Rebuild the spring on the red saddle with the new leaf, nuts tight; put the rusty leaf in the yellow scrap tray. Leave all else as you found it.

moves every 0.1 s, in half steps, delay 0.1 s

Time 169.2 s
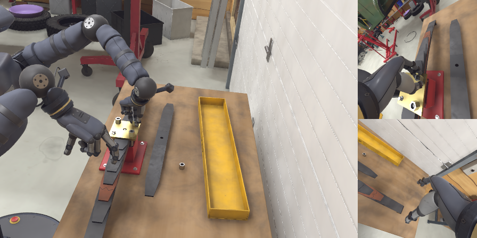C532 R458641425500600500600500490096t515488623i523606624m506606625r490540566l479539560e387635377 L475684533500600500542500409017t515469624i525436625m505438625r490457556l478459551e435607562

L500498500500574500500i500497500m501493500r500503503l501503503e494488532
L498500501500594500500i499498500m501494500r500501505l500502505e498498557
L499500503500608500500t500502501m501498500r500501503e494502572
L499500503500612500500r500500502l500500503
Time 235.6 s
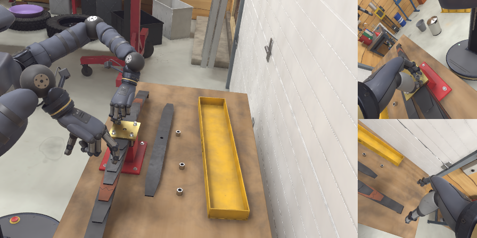C532 R458641425500600500600500490096t515488623i523606624m506606625r490540566l479539560e387635377 L459684535500600500528500596011t514466624i524439625m506440625r490457556l478458551e422627619

L496500497500444500500t506477491m499510496
L496502497500428500500t505478491i498509497m500509496
L496502497500424500500t505479492m500508497
L496500497500424500500t504479492m500507497
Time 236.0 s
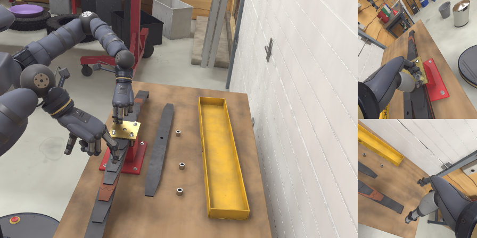C532 R457641425500600500600500490096t515488623i523606624m506606625r490540566l479539560e387635377 L459684535499600500480500598011t515466624i524438625m506441625r490457556l478458551e414622624

L496500497502426499500t504480492
L496500496502430499500
L496502496500432500500i499509497e489458483
L498502496500434500500t504480493m500507497e504488489
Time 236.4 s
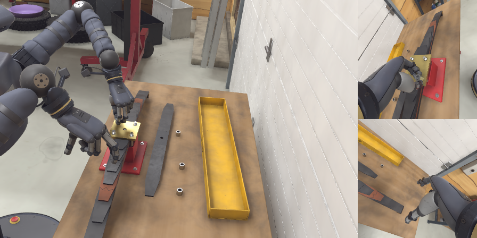C532 R457641425500600500600500490096t515488623i523606624m506606625r490540566l479539560e387635377 L458684535499600500434500575011t515466624i524439625m505441625r490457556l478458551e409612622

L498502496502428499500e523510488
L498502496502418499500e541518479
L500502496502410499500e556514460
L500500496500400500500
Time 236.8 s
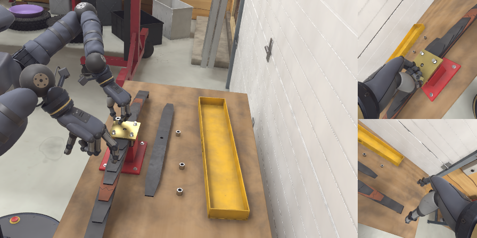C532 R457640425500600500600500490096t515488623i523606624m506606625r490540566l479539560e387635377 L458684535499600500404499527011t515465624i524438625m505441625r490457556l478458551e416615618

L500500496502392499500
L502502495502388499500e556454384
L502500495502388499500
L503500496502388499500e536470390
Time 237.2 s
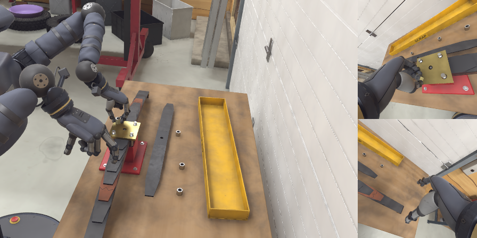C532 R457640425500600500600500490096t515488623i523606624m506606625r490540566l479539560e387635377 L458684534500600499414499450011t515465624i524438625m505441625r490457556l478458551e427607597

L503502496503388501500e528478396
L504500498503386501500
L504500498502390499500
L503502501502404499500e510496444
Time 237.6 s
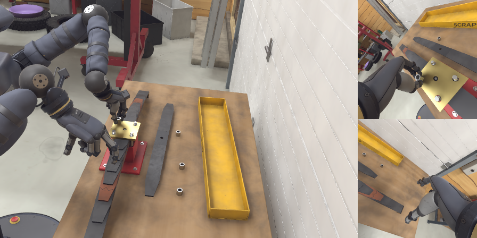C532 R457641425500600500600500490096t515488623i523606624m506606625r490540566l479539560e387635377 L458684534500600500477500403011t515465624i524438625m505441625r490457556l478458551e433606580

L503502501500418500500e498484452
L502502499501426502500e480460438
L501502502501434502500e465444421
L501500502500446500500e461448423
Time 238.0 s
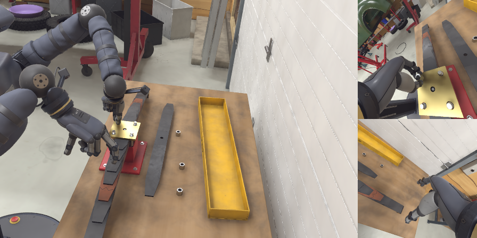C532 R457641425500600500600500490096t515488623i523606624m506606625r490540566l479539560e387635377 L458684534500600500536500407010t515465624i524438625m505441625r490457556l478458551e429598566

L501500502499468498500
hold
hold
hold
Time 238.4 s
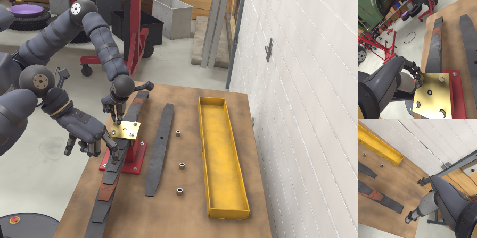C532 R457641425500600500600500490096t515488623i523606624m506606625r490540566l479539560e387635377 L458684534500600500545499411011t515465624i524438625m505441625r490457556l478458551e426595562

L501500502501506502500t502487495i498507498m500504498
L502502504501512502500t500496499i499502499m500501499
L500502504500518500500t500501500i500499500m500499500e505506515
L499500503500526500500t500502500i501498500m500497500e510512529
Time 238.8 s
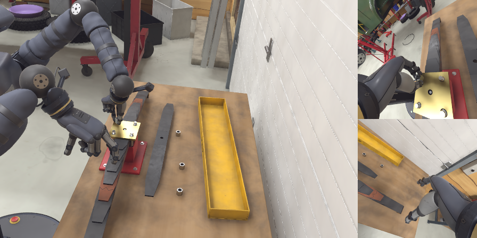C532 R457641425500600500600500490096t515488623i523606624m506606625r490540566l479539560e387635377 L458684534500600500538500408013t515467624i524437625m505441624r490457556l478458551e427595563

L499502503500544500500t500503500i501497500m500496500e516520541
L501500502500562500500t500504500i500495500m500495500r500500501e511516544
L500500500499584498500t500506500i499497500m500495501r500503503l500501504
L497498499499602498500t500504500m501496501r500502506l500501503
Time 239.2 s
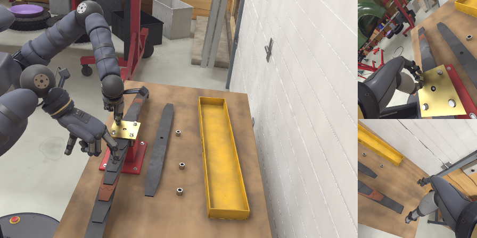C532 R458641425500600500600500490096t515488623i523606624m506606625r490540566l479539560e387635377 L459684534500600500495500400023t515472624i524432625m505435625r490458557l478459552e428598571

L497498499500610500500r500501504l501502506
L498498501500612500500r500500506l501501504e474490569
L501500502500612500500m500499500l500500503
L499500503500610500500r500500504l500500502
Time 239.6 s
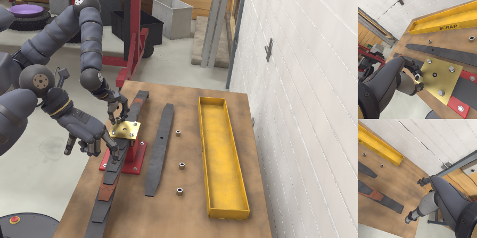C532 R457641425500600500600500490096t515488623i523606624m506606625r490540566l479539560e387635377 L458684534499600500417499444026t515474624i524432625m506433625r490460564l478460558e423596586

L498500501499610498500e477548624
L498500501499610498500
L501500502500608500500l501500501e470586627
L502500504500604500500
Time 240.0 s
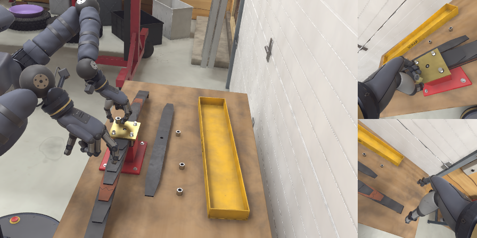C532 R457641425500600500600500490096t515488623i523606624m506606625r490540566l479539560e387635377 L458684534500600500401499511026t515474624i524432625m506432625r490460566l478461559e418608611

L502500504500594500500
L503500501500582500500
L503500501498576501500
L503500501498576501500e493550530
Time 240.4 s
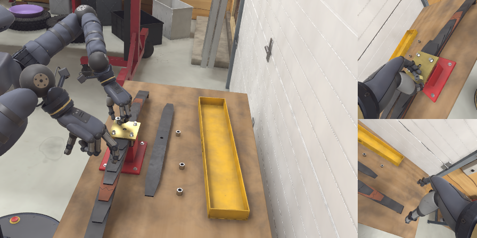C532 R457641425500600500600500490096t515488623i523606624m506606625r490540566l479539560e387635377 L458684534499600501426499567026t515474624i524432625m506432625r490460566l479460560e412620624

L503500501499576498500e505556522
L501500502499576498500
L501500502500580500500
L502500499500584500500
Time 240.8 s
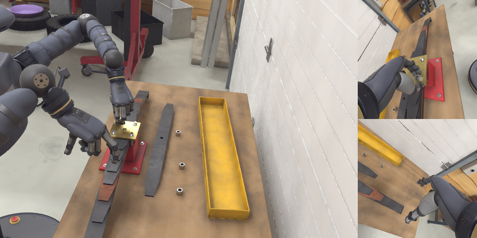C532 R457641425500600500600500490096t515488623i523606624m506606625r490540566l479539560e387635377 L458684535500600500473500596026t515474624i524432625m506432625r490460566l479460560e414630627

L502502499500590500500
L500502500500600500500e555518454
L500500500500610500500
L501498497500614500500e566506426
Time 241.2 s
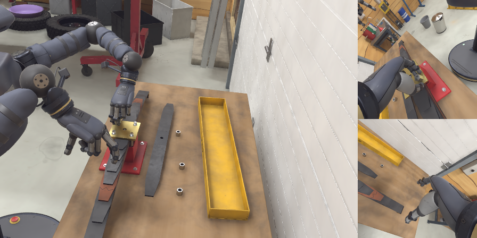C532 R457641425500600500600500490096t515488623i523606624m506606625r490540566l479539560e387635377 L459684535500600500543500590026t515474624i524432625m506432625r490460566l479460560e425635618

L501500497500614500500
L501500497500612500500
L500502500502604499500e545498421
L500500500502582499500
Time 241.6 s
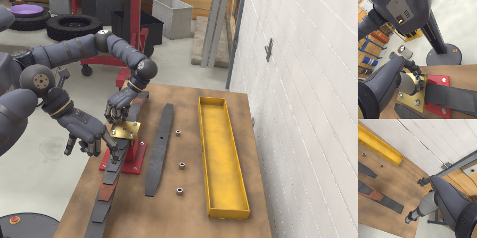C532 R458641425500600500600500490096t515488623i523606624m506606625r490540566l479539560e387635377 L459684534500600499595501532026t515474624i524432625m506432625r490460566l479460560e437636601

L500498500502554499500
L500500500502526499500
hold
hold
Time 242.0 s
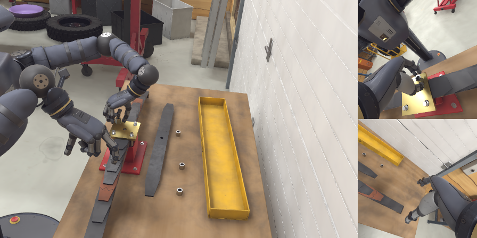C532 R457641425500600500600500490096t515488623i523606624m506606625r490540566l479539560e387635377 L459684534500600500600500507026t515474624i524432625m506432625r490460566l479460560e440636596

L498500501500500500500
L498500501500498500500t500495500i500504500m500505500
L500500500500494500500
L500500500500490500500i500504500m500505500
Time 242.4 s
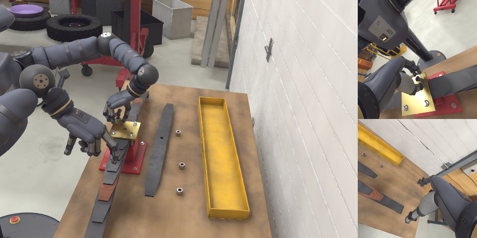C532 R457641425500600500600500490096t515488623i523606624m506606625r490540566l479539560e387635377 L459684534500600500600500509020t515471624i524435625m506436626r490460566l479460560e440636596

L500500500500488500500t500501500i500505500m500505500
L500500500500488500500m500505500
L500500500500488500500i500505500m500505500
L498500501500484500500t500498500i500501500m500502499
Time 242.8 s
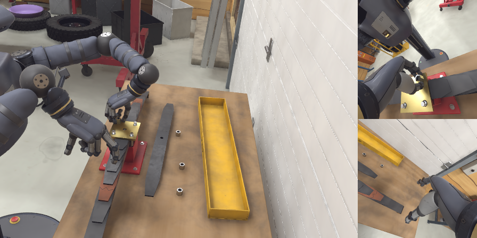C532 R457641425500600500600500490096t515488623i523606624m506606625r490540566l479539560e387635377 L459684534500600500598500517016t515471624i524440626m506441626r490460566l479460560e439636598

L501500502500474500500t501490498i499504499m500504498r500500499l500500499e489492519
L501500502500454500500t502482495i498507497m500507496r500500497l500500497
L501500502499422498500t502480493i498509496m499510495
L499500503499396498500t502482494r500500497l501500497e448498583
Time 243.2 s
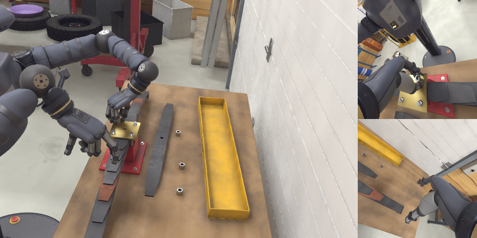C532 R458641425500600500600500490096t515488623i523606624m506606625r490540566l479539560e387635377 L459684534500600501586500550013t515469624i523441625m506441625r490460563l479460557e435636605

L499500503500386500500t502483495i499509497r500500497l501499498
L498498501500386500500t502482494i498510497m500511495l501499498e432488579
L498500501500388500500r500500497l500500498
L498500501499394498500i498510497l500500498e438478554
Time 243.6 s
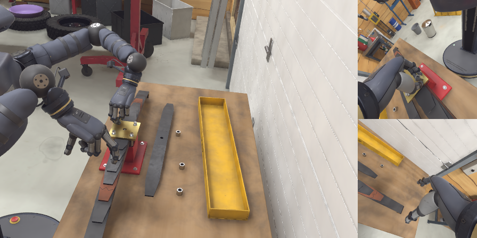C532 R457641425500600500600500490096t515488623i523606624m506606625r490540566l479539560e387635377 L459684534500600501521499598012t515468624i523441625m506441625r490460560l479460555e422633621

L498500501497404499500r500499497l500500498
L498500501499416498500e459462521
L498500501500422500500m500511496r500499498l500499498
L497500499500424500500e479452497
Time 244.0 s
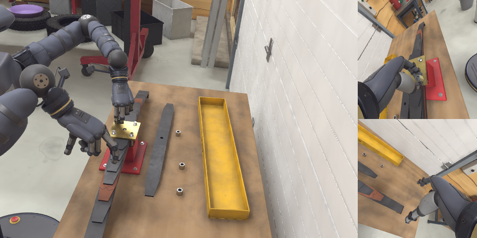C532 R457641425500600500600500490096t515488623i523606624m506606625r490540566l479539560e387635377 L459684534500600500458500591012t514468624i524441625m506441625r490459558l479459552e413626627

L496500500500424500500e491466491
L496500500502424499500t503481494m499511495r499499499l500499499e509494491
L497500499503420501500
L498500501503414501500
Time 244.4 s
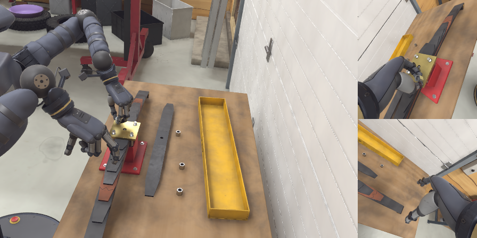C532 R458641425500600500600500490096t515488623i523606624m506606625r490540566l479539560e387635377 L458684534499600499416500554012t515468624i523442625m506440626r490458556l478458551e414623624

L498500501502406499500
L497500499502396499500
L497500499503390501500
L497500499504386500500e557452382
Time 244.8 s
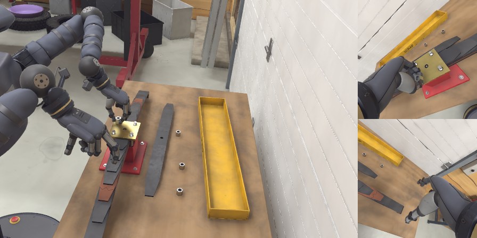C532 R458641425500600500600500490096t515488623i523606624m506606625r490540566l479539560e387635377 L458684534500600498401499484011t515467624i524442625m506440626r490458556l478458551e424614609

L497500499504384500500m499513494r500499499
L497500499503384501500e540476392
L497500499503386501500e530484404
L497500499504386503500e517476409
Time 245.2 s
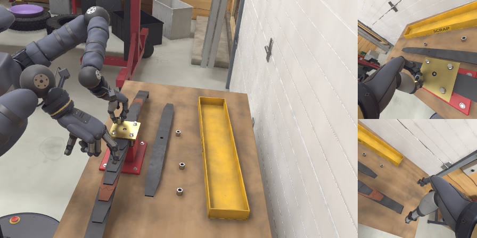C532 R458641425500600500600500490096t515488623i523606624m506606625r490540566l479539560e387635377 L459684534501600499446499416011t516467624i524442625m506440626r490457556l478458551e432608587

L497500499504392503500e506476423
L497500499503408501500e497474437
L497500499501420502500t500483494e491474446
L497500499501428502500e475454432
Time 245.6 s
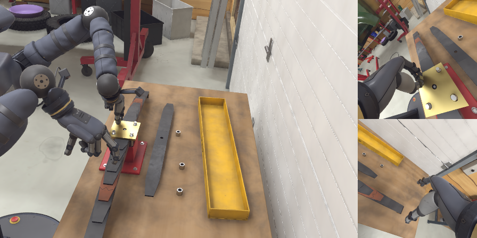C532 R458641425500600500600500490096t515488623i523606624m506606625r490540566l479539560e387635377 L459684534500600500519500402011t516468624i524442625m506441626r490457556l478458551e432603574

L497500499501436502500e460442417
L498500496500454500500e466456432
hold
hold
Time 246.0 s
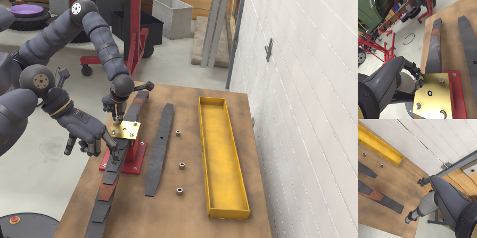C532 R457641425500600500600500490096t515488623i523606624m506606625r490540566l479539560e387635377 L459684534500600500545500411011t516468624i524442625m506441626r490457556l478458551e426594561

hold
L498500496500500500500
hold
hold
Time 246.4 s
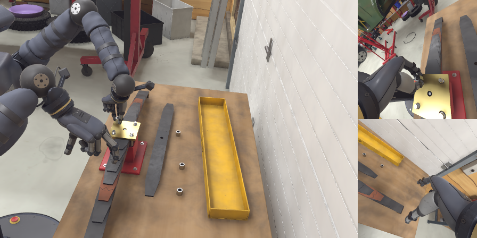C532 R457641425500600500600500490096t515488623i523606624m506606625r490540566l479539560e387635377 L459684534501600500545500411011t516468624i524442625m506441626r490457556l478458551e426594561

L498500496501506502500t499491498i499504499m500506498
L498500496501512502500t500499500i500500501m500501500e504504507
L498500496500520500500t500501500i500499500m500499500e507508519
L499500498500528500500t500503499i500498499m500498499e512512528
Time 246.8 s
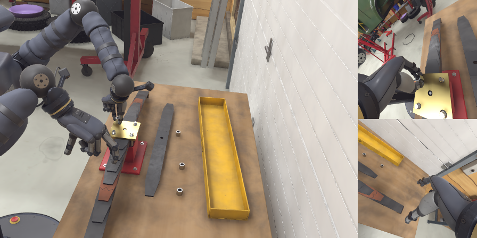C532 R457641425500600500600500490096t515488623i523606624m506606625r490540566l479539560e387635377 L459684534500600500539500408014t517469624i524440626m506439626r490457556l478458551e427595563

L497502499500546500500t499504500i500497499m500497500e515520539
L500500500500564500500t499506500i500494499m500492499r500501502l500501501e511516544
L500500500500584500500t499504501i500493500m500494500r500502506l501503503
L498498501500602500500t499501500i500495500r500501504l500501504
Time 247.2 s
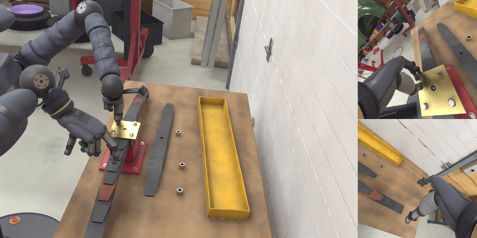C532 R458641425500600500600500490096t515488623i523606624m506606625r490540566l479539560e387635377 L459684534500600500495500400026t516474624i524434625m506433625r490459558l478459552e428597571

L497498499500610500500i500499500r500501503l501502504
L498498501500612500500r500501505l501501505e474490569
L499500503500612500500
L499500503500612500500r500500504l500500503
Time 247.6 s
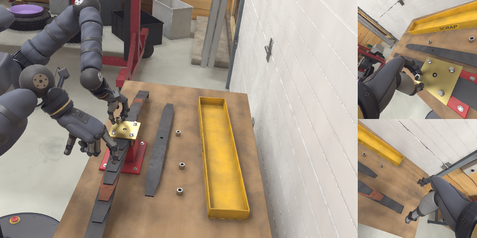C532 R457641425500600500600500490096t515488623i523606624m506606625r490540566l479539560e387635377 L458684534499600500424500436027t515474624i524432625m506432626r490460564l479461558e423596586

L500500500500610500500e476546622
L501500502499610498500l500500501
L501500502499608498500
L500500504500602500500
